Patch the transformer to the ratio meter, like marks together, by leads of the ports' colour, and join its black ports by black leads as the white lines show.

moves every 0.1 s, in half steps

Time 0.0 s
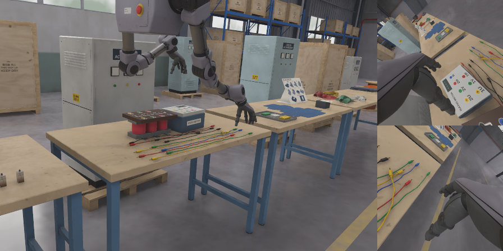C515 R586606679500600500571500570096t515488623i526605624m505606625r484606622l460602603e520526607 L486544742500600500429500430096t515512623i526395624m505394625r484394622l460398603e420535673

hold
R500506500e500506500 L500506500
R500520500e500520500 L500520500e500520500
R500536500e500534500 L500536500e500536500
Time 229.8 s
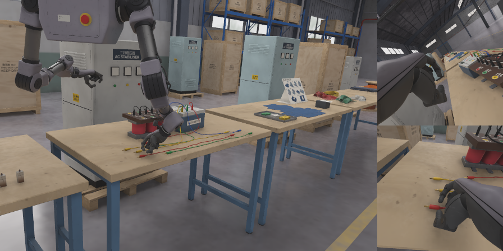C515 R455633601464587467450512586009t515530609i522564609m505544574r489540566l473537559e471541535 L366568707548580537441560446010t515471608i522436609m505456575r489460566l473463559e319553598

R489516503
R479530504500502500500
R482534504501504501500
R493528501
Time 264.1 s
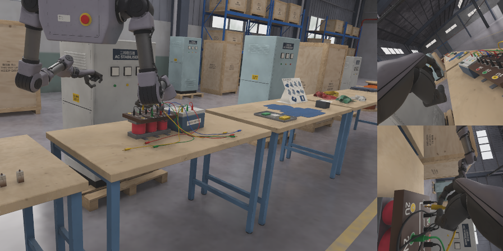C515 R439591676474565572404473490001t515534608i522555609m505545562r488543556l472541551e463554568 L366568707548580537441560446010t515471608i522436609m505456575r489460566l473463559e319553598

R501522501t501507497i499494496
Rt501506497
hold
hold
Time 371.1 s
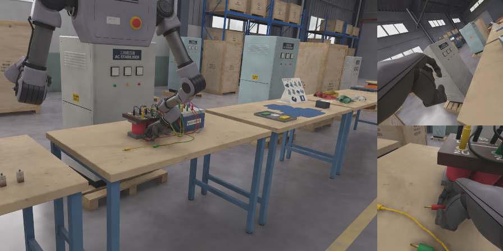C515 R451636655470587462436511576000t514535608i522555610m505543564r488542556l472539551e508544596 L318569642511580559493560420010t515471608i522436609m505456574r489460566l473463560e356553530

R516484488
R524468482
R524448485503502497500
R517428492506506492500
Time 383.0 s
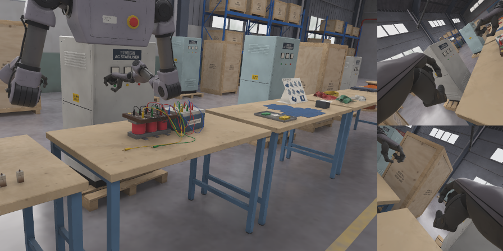C515 R389568678440580510423440521010t515529608i522564610m505544575r489540566l473538560e481553605 L318569628511580559493560420010t515471608i522436609m505456574r489460566l473463560e356553519

B454535499
B455534499
B461530499
B469523499
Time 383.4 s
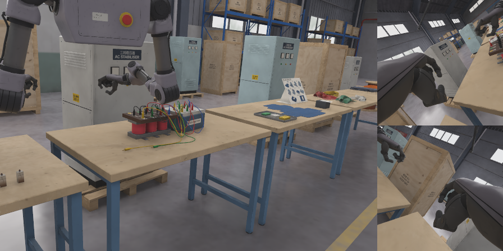C515 R388568654440580511423440522010t515529608i522564610m505544575r489540566l473538560e480553581 L317569605511580559493560420010t515471608i522436609m505456574r489460566l473463560e355553495

B480515500
hold
hold
hold
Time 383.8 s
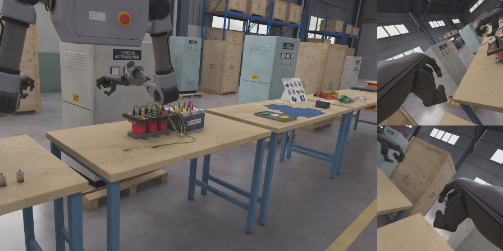C515 R388568651440580511423440522010t515529608i522564610m505544575r489540566l473538560e480553574 L316568601511580559493560421010t515471608i522436609m505456574r489460566l473463560e354553488

hold
hold
hold
R518510499494502497500
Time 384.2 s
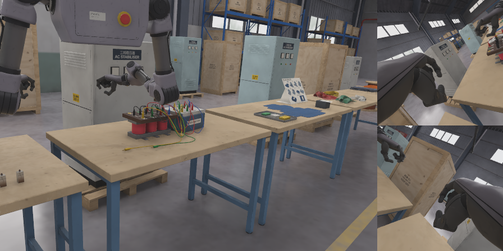C515 R388568651440580511423440522010t515529608i522564610m505544575r489540566l473538560e480553575 L316569601511580559493560421010t515471608i522436609m505456574r489460566l473463560e354553489

R537522495487506496500
R555532494480508494500
R568542493475510491500
R579548493472514488500
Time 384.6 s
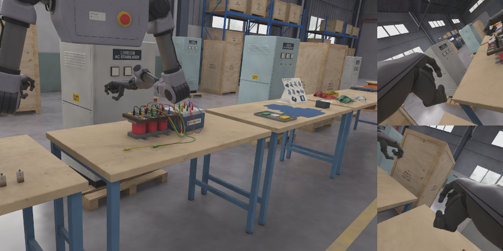C515 R402576649446584501422449536010t515529608i522564610m505544575r489540566l473538560e491550574 L316569601512580559493560421010t515471608i522436609m505456574r489460566l473463560e354553489

R584552491472516488500
R585554490472516488500
R588556490472516488500
R585556490473516490500
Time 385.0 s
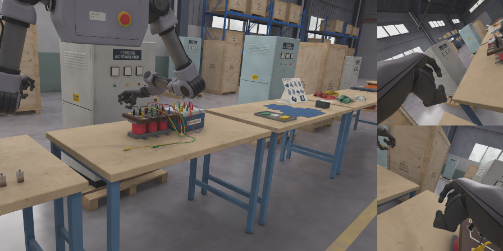C515 R420588646452587489424465555010t515529608i522564610m505544575r489540566l473538560e507543574 L316569601512580559493560421010t515471608i522436609m505456574r489460566l473463560e354553489

R588560490472518488500
R585558490475518488500
R584558491478518488500
R584560491479520487500
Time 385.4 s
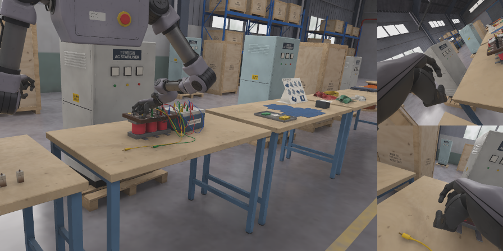C515 R439601643457588479431483570010t515529608i522564610m505544575r489540566l473538560e518535574 L316569601512580559493560421010t515471608i522436609m505456574r489460566l473463560e354553489

R582562490479520487500
R579564490480518488500
R578566491482518487500
R576570493482520487500
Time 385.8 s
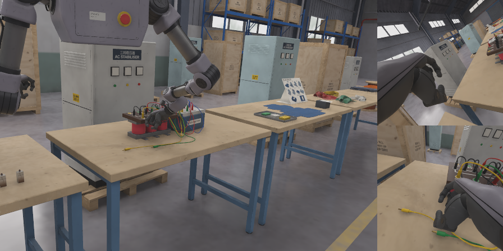C515 R455614641461588472439498580010t515529608i522564610m505544575r489540566l473538560e522532573 L317569601512580559493560421010t515471608i522436609m505456574r489460566l473463560e354553489

R569570491485518490500
R555566494489514491500
R541560496493512493500
R525552498494506494500
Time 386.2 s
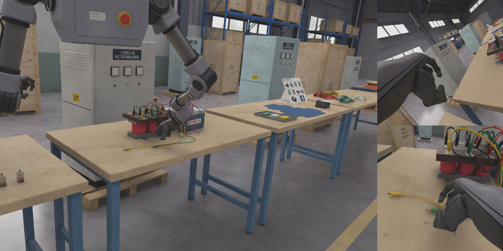C515 R468629639463587468450510586010t515529608i522564610m505544575r489540566l473538560e519535573 L316569601511580559493560420010t515471608i522436609m505456574r489460566l473463560e354553489

R514540497497502497500
R506522500
hold
R500500500
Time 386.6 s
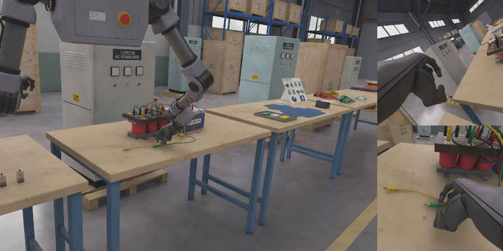C515 R469633639463587468450511586010t515529608i522564610m505544575r489540566l473538560e515537574 L317569601511580559493560420010t515471608i522436609m505456574r489460566l473463560e354553489

hold
hold
hold
R487516504
R476530507
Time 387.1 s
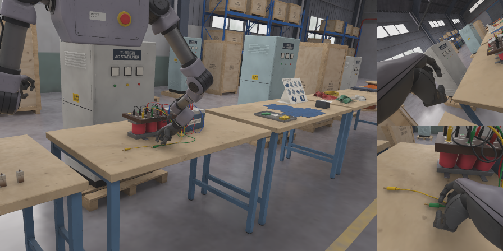C515 R469635640464587468450511586010t515529608i522564610m505544575r489540566l473538560e514538574 L317569601512580559493560420010t515471608i522436609m505456574r489460566l473463560e354553489

R477532505
R493528501
R501518499
R500506500
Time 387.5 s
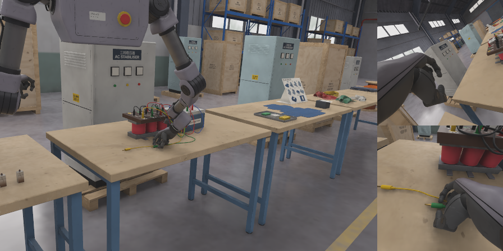C515 R466640640463587468450511586010t515529608i522564609m505544575r489540566l473537559e507542576 L316569601511580559493560421010t515471608i522436609m505456574r489460566l473463560e354553489

hold
hold
hold
Rt500501500i500499501
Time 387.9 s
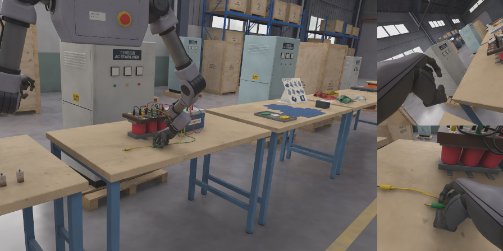C515 R466640640464588468450511586010t516529608i522564609m505544575r489540566l473537559e507542576 L317569601511580559493560420010t515471608i522436609m505456574r489460566l473463560e354553489

Rt500504500i500496500
Ri500495500
Rt500504500i500495500
Ri500495500
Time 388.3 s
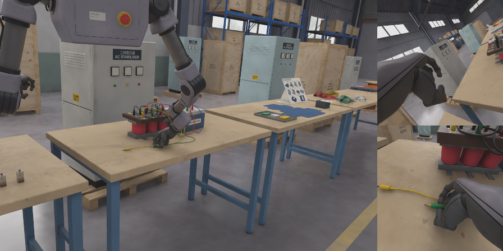C515 R465640641464588468450511586004t516533608i522559610m505544575r489540566l473537559e507542576 L316569601511580559493560421010t515471608i522436609m505456574r489460566l473463560e354553489

Rt500502500i500495500
Rt500502500i500495500
Rt500501499i500497498
Rt500507497i499492495m500499497r500501498l500500498
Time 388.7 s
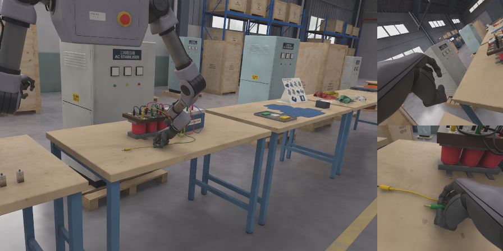C515 R465640641464588468450511586002t516534608i522557610m505544575r489540566l473537559e507542576 L316569601511580559493560421010t515471608i522436609m505456574r489460566l473463560e354553489

Rt501512494i499487492r500500497
Rt502514493i499486492m500500497r500500497l500500497
R501498496m500500497r500500497
R503492497m500500497r500500497l500500498
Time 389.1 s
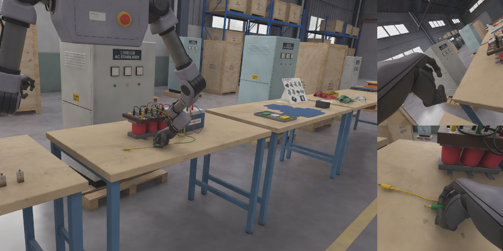C515 R466640640464588468450511586000t515535608i522555609m505544571r489540562l473538556e508542576 L316569601511580559493560421010t515471608i522436609m505456574r489460566l473463560e354553489

R501484499m500500497r500500497l500500498
R500478500t502510496i499491495m500500497r500500497l500500498
R500484500t502506498i500494498m500500497r500501497l500500498
Rm500500497r500501497l500501498
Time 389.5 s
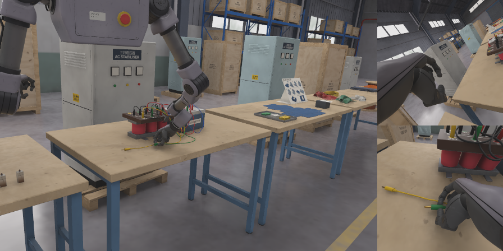C515 R466636640464587468450511586000t514535608i522555609m505543567r488541558l473538554e511540575 L317569601512580559493560420010t515471608i522436609m505456574r489460566l473463560e354553489

Rt502507497m500500497l500501498
Rm500500497r500501498l500501498
R501498499
R513494487i499493496m500501498r500502499l500501499
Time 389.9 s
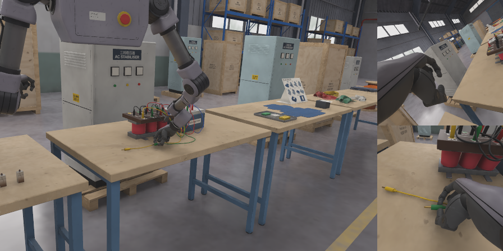C515 R466636640464587468450511586000t514535608i522555610m505544563r488542556l473539552e511540574 L316569601511580559493560421010t515471608i522436609m505456574r489460566l473463560e354553489

R527486476
R542468468
R542448468
R533424479503502494500t502508497i499492496l500501499
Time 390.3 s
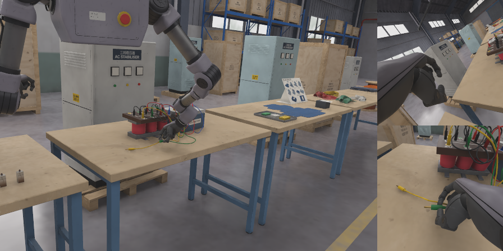C515 R474628633464588468451511586000t514535608i522555610m505545562r488543556l472539551e522532571 L317569601512580559493560421010t515471608i522436609m505456574r489460566l473463560e354553489

R518408496507504487500t502510496i499491495
R501406510512504483500t503511495i499490494
R488414520516504482500t503513494i499489493
R478418529520506478500t504515493i499487492
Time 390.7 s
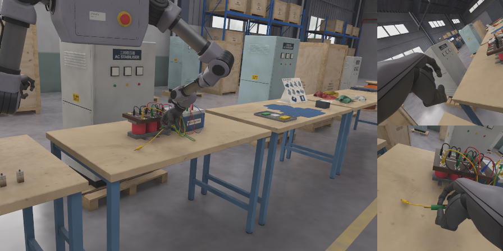C515 R475608636476594478455509589000t514535608i522555610m505545562r488543556l472540550e535517569 L316569601512580559493560421010t515471608i522436609m505456574r489460566l473463560e354553489

R472414541523508472500t504515492i499486491
R467412552525510468500
R464416560526510466500
R459420567529510467500
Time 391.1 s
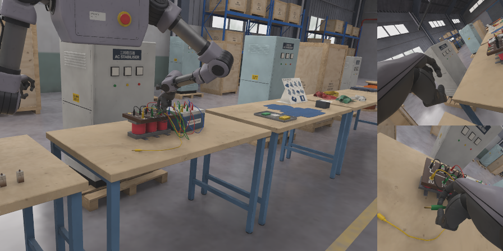C515 R468590648498600496462503592000t513535608i522554609m505545562r488543556l472540550e535518570 L317569601511580559493560421010t515471608i522436609m505456574r489460566l473463560e354553489

R456426570527510468500
R454434573526510466500
R452442577525510465500
R445450581525510465500
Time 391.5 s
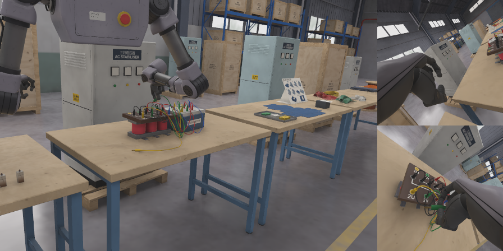C515 R460576665522596514469493595000t513535608i522554609m505545562r488543556l472540550e510542570 L317569601511580559493560420010t515471608i522436609m505456574r489460566l473463560e354553489

R442456584525510465500
R441464585525510465500
R442474587525510465500
R438482591526508466500
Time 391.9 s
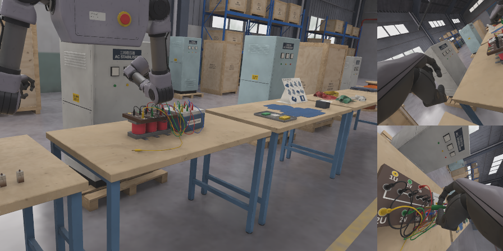C515 R449569684546584527473484595000t513535608i522554609m505545562r488543556l472540550e474553578 L316569601511580559493560420010t515471608i522436609m505456574r489460566l473463560e354553489

R436494592525508468500
R438512594523508469500
R441532588520506472500
R448554576516502479500
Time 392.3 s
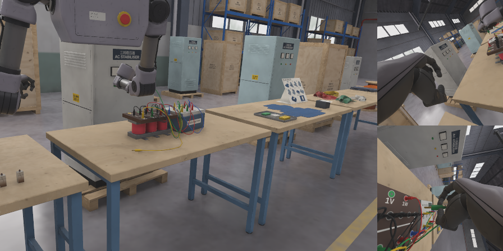C515 R438572703565567536475475593000t513535608i522554609m505545562r488543556l472540550e452549591 L316569601511580559493560420010t515471608i522436609m505456574r489460566l473463560e354553489

R459574559
R472586541501498496500
R484582524
R491570511
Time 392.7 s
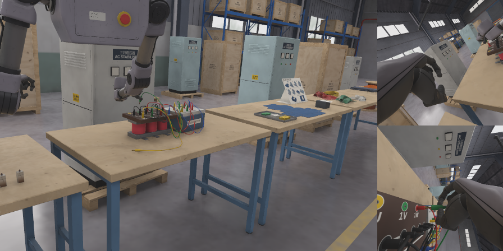C515 R433586711567564537474474593000t513535608i522554609m505545562r488543556l472540550e445542601 L316569601511580559493560421010t515471608i522436609m505456574r489460566l473463560e354553489

R496556504
R499538501
R499518501
Rt504513493i499488492
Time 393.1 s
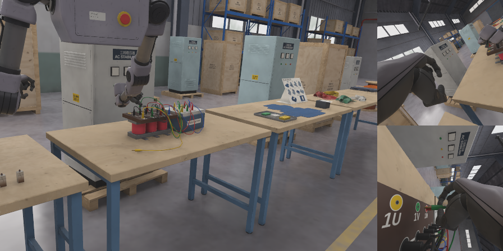C515 R433595711567564538473474593000t513535608i522554609m505545562r488543556l472540550e443539605 L317569601511580559493560420010t515471608i522436609m505456574r489460566l473463560e354553489

Rt503509496i499492495m500501500
Rt503507497i499493496
hold
R499502499
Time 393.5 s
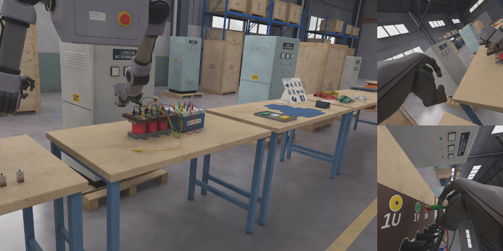C515 R432595711567564538473474593000t514535609i522555610m505545562r488543556l472540550e443540605 L316569601511580559493560420010t515471608i522436609m505456574r489460566l473463560e354553489

R496512499
R492522497
R494518500
R501510501
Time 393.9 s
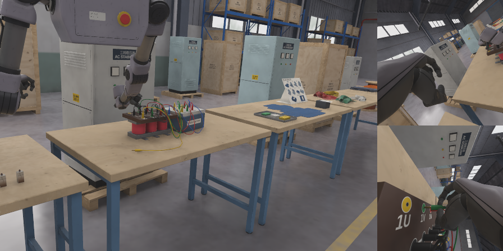C515 R431598711567564538473474593000t514535609i522555610m505545562r488543556l472540550e442538607 L316569601511580559493560420010t515471608i522436609m505456574r489460566l473463560e354553489

R504504504
R504504504
R503504506
hold
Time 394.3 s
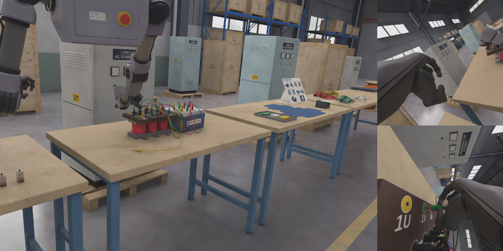C515 R432599712567564538473474593000t514535609i522554610m505545562r488543556l472540550e442537608 L316569601511580559493560421010t515471608i522436609m505456574r489460566l473463560e354553489

R500504500
R497504497
R494502494
R492502491
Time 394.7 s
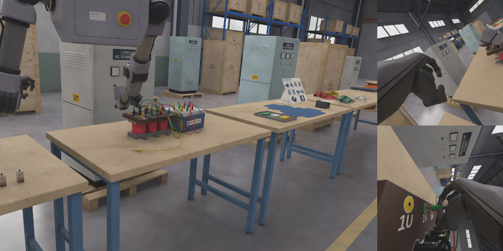C515 R432599712567564538473474593000t514535609i522554610m505545562r488543556l472540550e441537608 L317569601511580559493560421010t515471608i522436609m505456574r489460566l473463560e354553489

R493502493
R496502496t503509496
Rt503510495i499491495
Rt503511494i499490494
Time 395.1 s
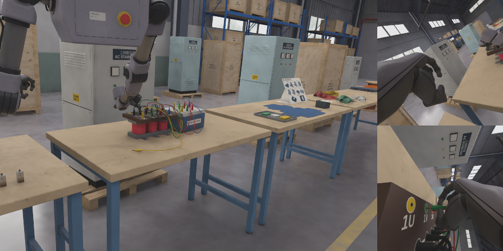C515 R431600711567564538473474593000t513535609i522555610m505545562r488543556l472540550e441537608 L317569601511580559493560421010t515471608i522436609m505456574r489460566l473463560e354553489

Rt504514493i499488492
R496500496500500503500t505518490i499484489
R493498493500500506500t505519490i499483489
R493500493498500507500i499483488
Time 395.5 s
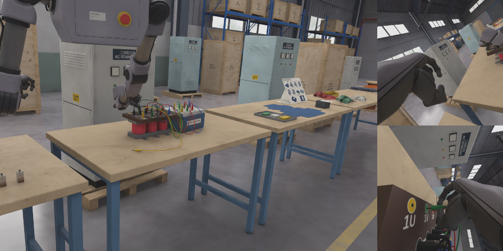C515 R430599710565566538474473593000t513535609i522555610m505545562r488543556l472540550e441538606 L317569601512580559493560421010t515471608i522436609m505456574r489460566l473463560e354553489

R494500494496500510500
R496502496496500513500
R497506497494502517500
R500508500494502523500
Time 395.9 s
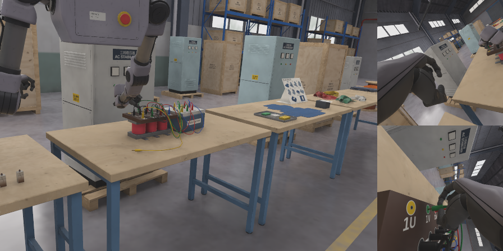C515 R430600710558574535478473594000t511536608i522555610m505545562r488543556l472540550e443540604 L317569601512580559493560421010t515471608i522436609m505456574r489460566l473463560e354553489

R501508499493502527500
R501508496491502531500
R500506497490502532500
R501504499490502535500
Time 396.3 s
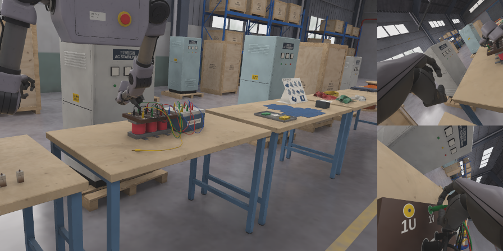C515 R430602710540587529485475596000t510536608i522555610m505545562r488543556l472540550e447542602 L317569601512580559493560421010t515471608i522436609m505456574r489460566l473463560e354553489

R499506499491502534500
R497510497494502523500
R497514494
R496522493
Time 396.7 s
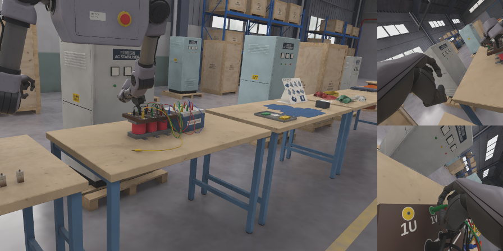C515 R430603710529592526489476596000t509536608i522555610m505546562r488543556l472540550e449543601 L317569601512580559493560421010t515471608i522436609m505456574r489460566l473463560e354553489

R497528491
R497532489
R497532486
R499532484
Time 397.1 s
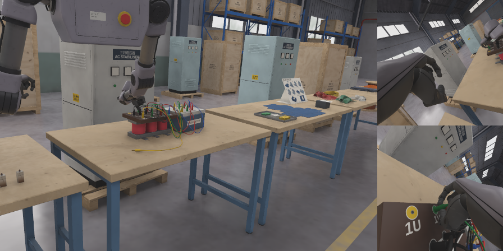C515 R429605710529592527489475596000t508537607i522555609m505546561r488543556l472540550e449543602 L317569602512580559493560421010t515471608i522436609m505456574r489460566l473463560e354553489

hold
R499528484496500501500
hold
hold
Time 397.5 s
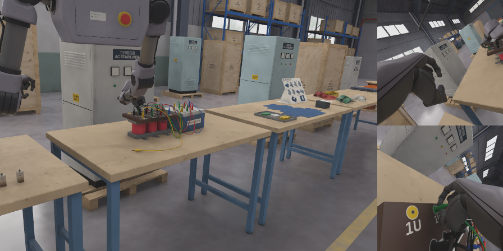C515 R429605710528592527489475596000t508537607i522555609m505546561r488543556l472540550e449543602 L317569602512580559493560421010t515471608i522436609m505456574r489460566l473463560e354553489

R500514492
R501502499t509513494i499487492m500500502r500499502l500499502
R500500500t507502498i500499497m500498507r500499505l500499504
R499498499t505494501i501508500m500498512r500497509l501498507
